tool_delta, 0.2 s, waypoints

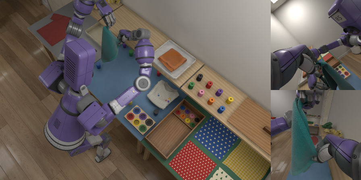R -97 1119 945, -48 87 -12, -47 -14 87, 0, tips 15 38 125, 21 52 126, 3 49 126, -13 47 122. L -146 950 938, 22 94 -26, -60 34 72, 1, tips 19 -41 122, 20 -59 125, 4 -55 124, -12 -54 122. Base. Camera 2353, 1 88 47, 100 -1 0

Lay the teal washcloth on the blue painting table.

R500497498499498502500t502520492i499490496m501494497r500501500 L501502501500499497499t498490496i500509497m500500500r500500500 B500500500
